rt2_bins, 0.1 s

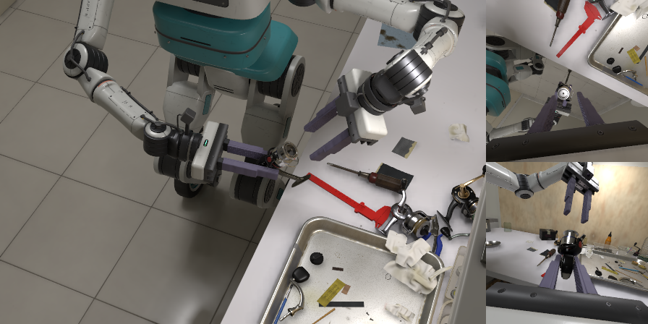R 398 311 887, -18 98 -12, 98 18 0, 31. L 394 395 1000, 8 -56 -82, 82 50 -26, 51. Camera 1174 630 1954, -56 -28 -78, -40 92 -5

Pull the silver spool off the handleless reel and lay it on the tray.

0 128 128 128 128 128 128 255 126 122 124 125 129 132 153
